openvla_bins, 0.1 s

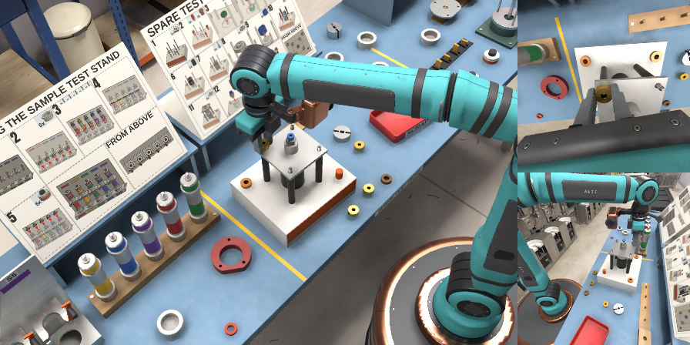R 10 -66 1310, 7 60 80, 64 -65 42, 24. Camera 1216, -7 -59 -80

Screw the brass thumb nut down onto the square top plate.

128 128 128 131 153 161 0
